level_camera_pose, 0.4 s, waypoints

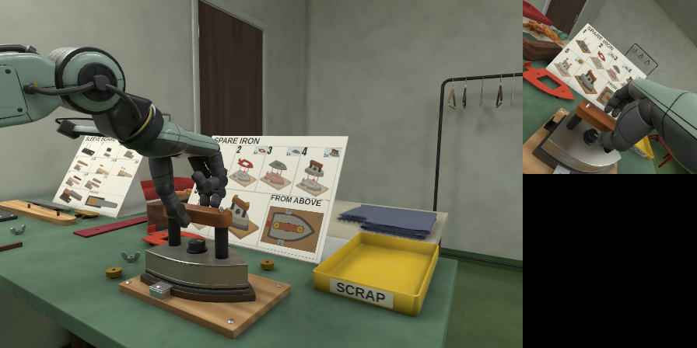R -109 121 546, 19 95 24, 52 -31 80, 44, tips 20 25 149, 31 87 150, 8 89 150, -13 48 80. Base. Camera 1108, 0 12 99, 100 0 0
R473530387519595524552469580044t500500500i500500500m500500500r500500500 B500500500

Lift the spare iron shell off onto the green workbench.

R473532387519595524552470580030t500506500i500490500m500493500
